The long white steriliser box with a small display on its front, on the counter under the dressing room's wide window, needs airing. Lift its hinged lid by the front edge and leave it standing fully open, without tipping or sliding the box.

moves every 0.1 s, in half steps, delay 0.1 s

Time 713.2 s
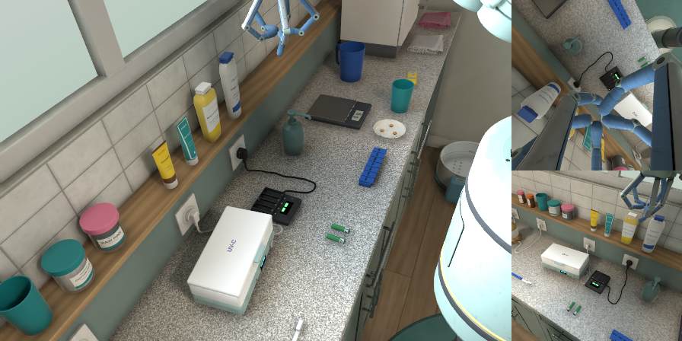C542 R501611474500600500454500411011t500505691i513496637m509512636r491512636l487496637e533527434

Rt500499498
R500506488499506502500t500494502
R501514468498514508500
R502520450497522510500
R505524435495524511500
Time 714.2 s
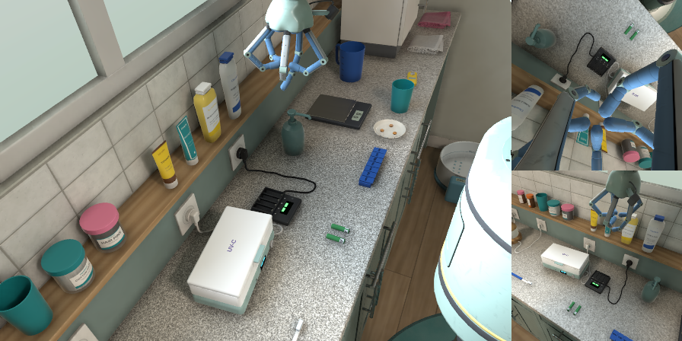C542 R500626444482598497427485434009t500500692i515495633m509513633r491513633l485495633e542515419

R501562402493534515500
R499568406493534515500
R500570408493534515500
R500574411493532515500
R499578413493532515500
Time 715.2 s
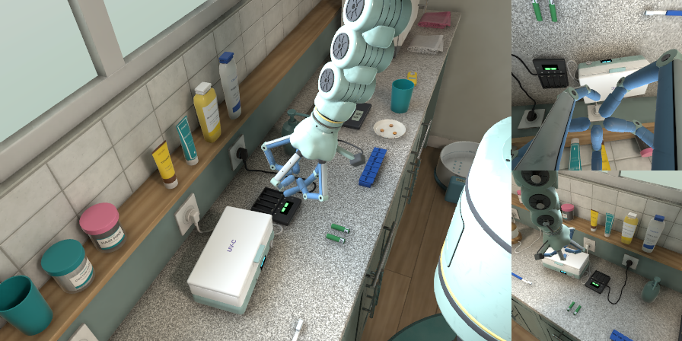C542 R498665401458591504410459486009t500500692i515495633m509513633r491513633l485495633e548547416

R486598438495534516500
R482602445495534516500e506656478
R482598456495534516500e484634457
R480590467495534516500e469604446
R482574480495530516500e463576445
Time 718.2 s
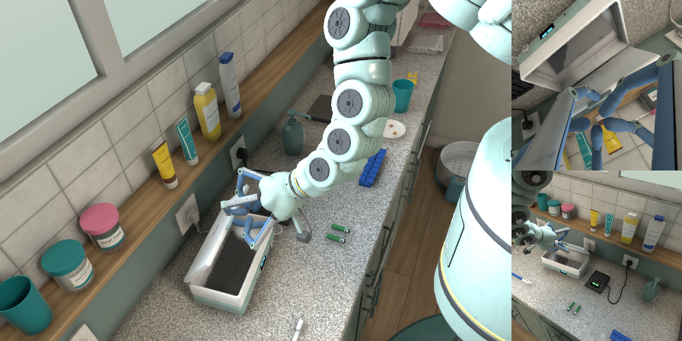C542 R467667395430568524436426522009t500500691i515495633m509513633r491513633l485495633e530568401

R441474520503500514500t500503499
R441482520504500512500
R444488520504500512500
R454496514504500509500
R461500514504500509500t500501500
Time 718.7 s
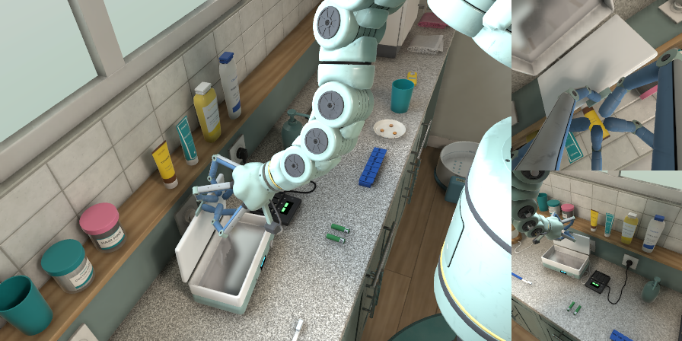C542 R452662400424559526444420519010t500502691i515495633m509513633r491513633l485495633e525568398

R469502512503500507500t500499500
R477502507501500505500
R482500506
R489500503t500499501
R495500501502500501500
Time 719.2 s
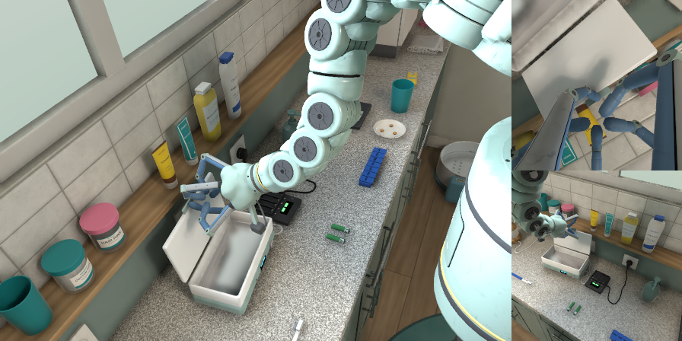C542 R446662402421556526447417518009t500501691i515495633m509513633r491513633l485495633e522570396

hold
hold
R542496486
R578492472e551508536
R577490474
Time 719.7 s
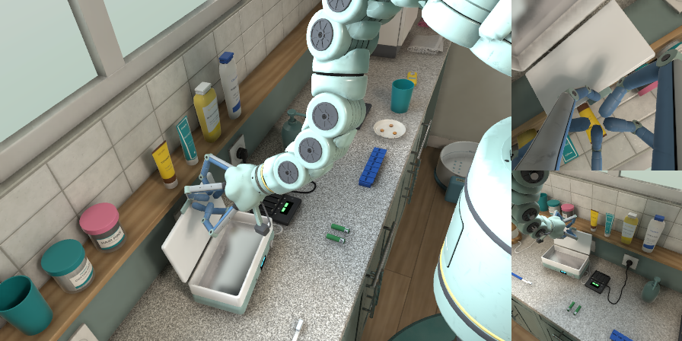C542 R454661399422556527447417518009t500500692i515495633m509513633r491513633l485495633e527571399

R550494483
R533496488
R533496488
R533496488
R530498490
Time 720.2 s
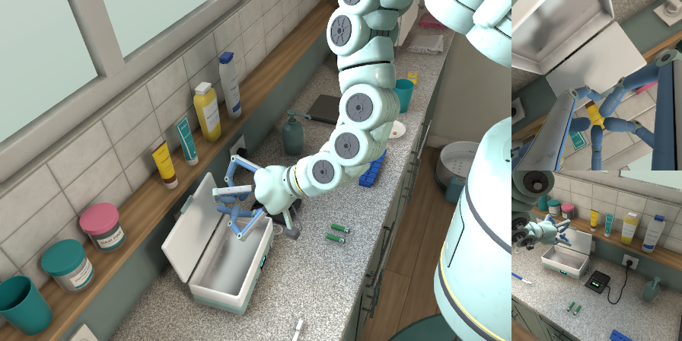C542 R465660395421556527447417518009t500500692i515495633m509513633r491513633l485495633e532572402

R519498495
Re459480463
hold
R497500498
hold
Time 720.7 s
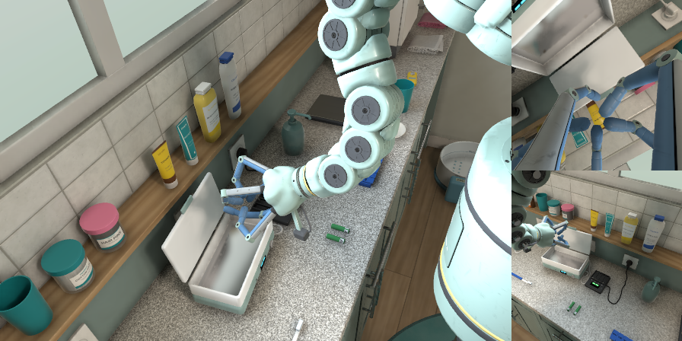C542 R467660395421556527447417518009t500500692i515495633m509513633r491513633l485495633e528570398

hold
hold
R498500499
R498500499
hold
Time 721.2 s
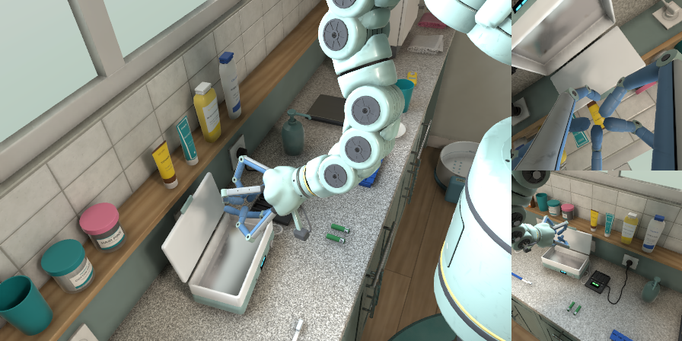C542 R467660395421556527447417518009t500500692i515495633m509513633r491513633l485495633e528570398

hold
hold
hold
hold
hold
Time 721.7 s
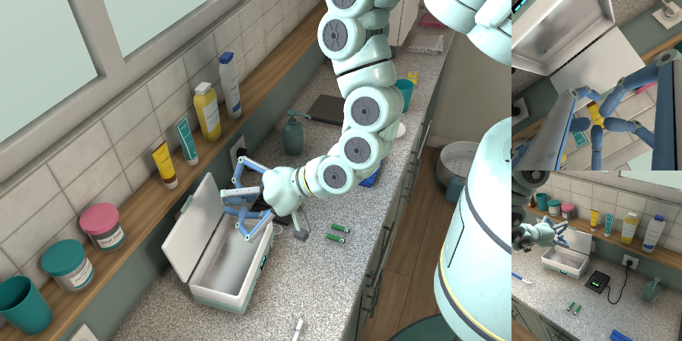C542 R467660395421556527447417518009t500500692i515495633m509513633r491513633l485495633e528570397

hold
hold
hold
hold
hold
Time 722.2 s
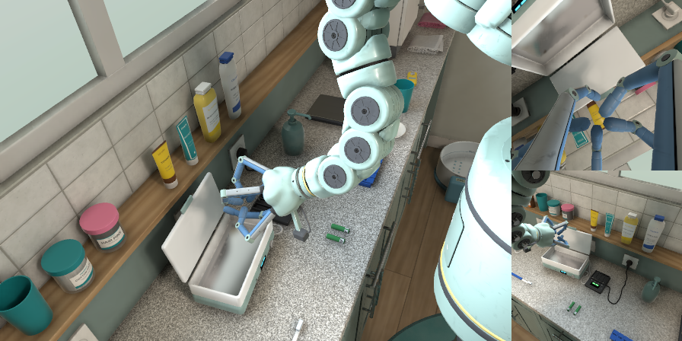C542 R467660395421556527447417518009t500500692i515495633m509513633r491513633l485495633e528570397

done
